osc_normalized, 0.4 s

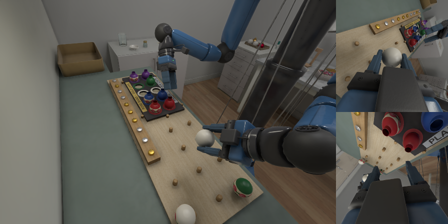R 426 -270 154, 23 54 -81, -82 -34 -47, 75. L 554 14 172, 3 -78 -62, -76 -42 49, 53. Base. Camera 836 130 511, -53 -53 -66, -74 67 7

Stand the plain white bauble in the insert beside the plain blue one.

[0.112, 0.115, 0.113, 0.428, -0.108, -0.001, -0.60, -0.179, -0.356, 0.035, -0.450, 0.069, -0.039, 0.00, 0.000, 0.000, 0.000]
